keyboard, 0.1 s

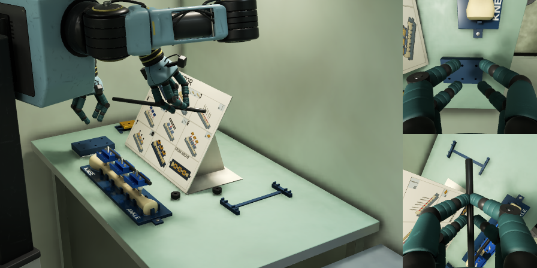R -60 516 1492, 44 89 7, -43 27 -86, 0, tips 18 -6 130, 19 6 130, -19 11 131, -19 -10 131. L -346 655 1779, 0 100 0, -85 0 -53, 24, tips 19 20 131, 19 -20 131, -19 -19 131, -19 20 131. Base. Camera 795, 0 37 93, 100 0 0

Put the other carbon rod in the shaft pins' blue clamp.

R> a19 f16 s1 i1 e4 l1
